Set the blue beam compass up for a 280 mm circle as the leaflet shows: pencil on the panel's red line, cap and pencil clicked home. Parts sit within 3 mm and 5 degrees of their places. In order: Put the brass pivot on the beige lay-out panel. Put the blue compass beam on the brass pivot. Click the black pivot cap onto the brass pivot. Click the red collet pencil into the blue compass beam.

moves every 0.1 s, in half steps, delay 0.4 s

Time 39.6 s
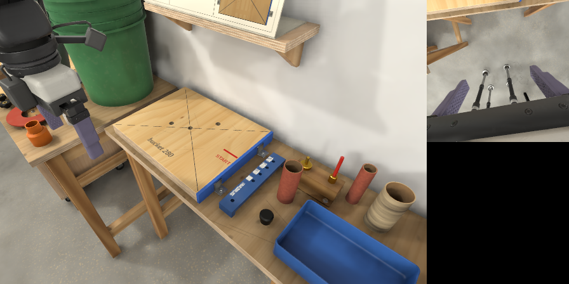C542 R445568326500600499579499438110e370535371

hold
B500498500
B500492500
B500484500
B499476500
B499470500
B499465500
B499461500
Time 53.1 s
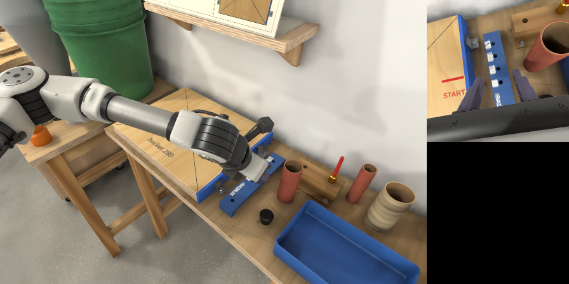C542 R526619350541582540571500429052e416561350

R499542498
R500542500500498500500
R500540500
R500532500
R500518500
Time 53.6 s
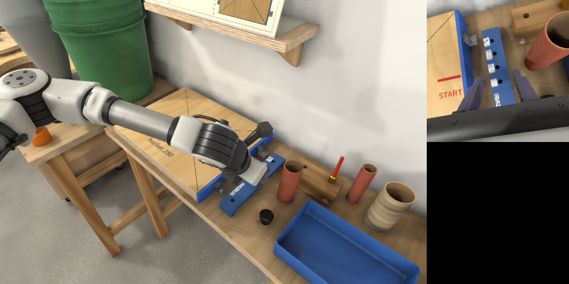C542 R526623350541582540571500429052e416563351

hold
hold
R500500500
R500500500500500500460
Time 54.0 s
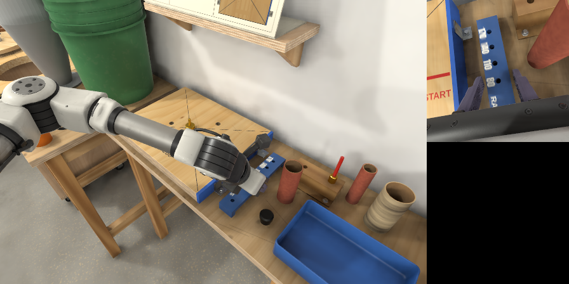C542 R526630350540582541571500430052e417567351

R500500500500500500460
R500500500500500500460
R500500500500500500460
R500500500500500500490
R500500500500500500490
R500498500500500500490
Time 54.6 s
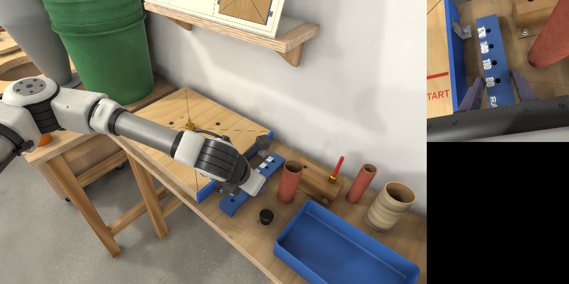C542 R526631349540582541571500430043e417567351

R500484500
R499464503500496500500
R490444508500484500500e499474498
R481430517500470500500e505468496
R465416530500458500500
R448404543502448499500
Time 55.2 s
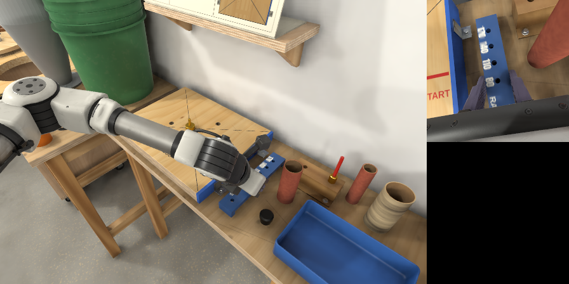C542 R526630349540582541571500430040e417566351

R430404557503442501500
R417412567501440502500
R410432576500440500500e468466496
R407452579500440500500
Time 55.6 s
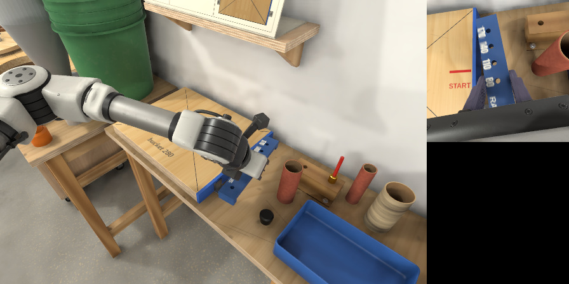C542 R522616353532582547583499444040e417560350

R420478578500440500500
R435498572501438502500
R457520563501438502500
R472534553501440502500e542508498
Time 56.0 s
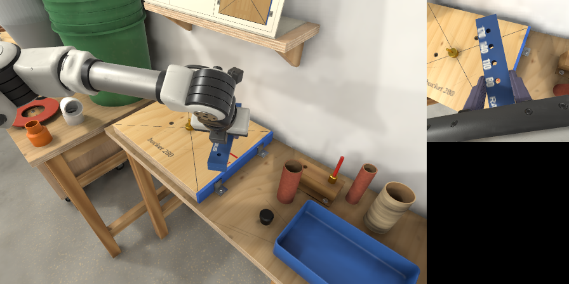C542 R506598365511582557598500482040e411549349

R486546545500442500500e554506495
R496550536500444500500e563504491
R503548529500450500500e567506490
R507544521502460499500e555516492
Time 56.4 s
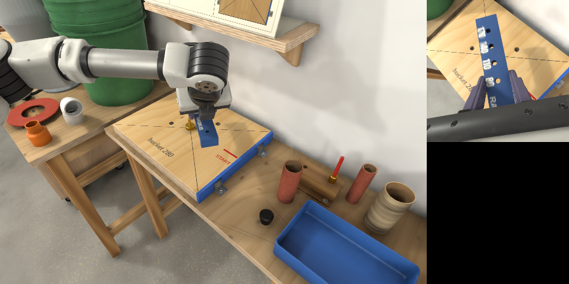C542 R493597380486582555597500525040e411548349

R505538513502474499500
R505534507500486500500
R502520504500494500500
hold
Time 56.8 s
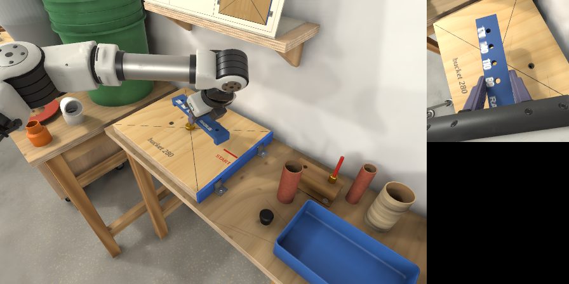C542 R491607388465582545579501561040e423550347

hold
hold
R502500499
R503504497
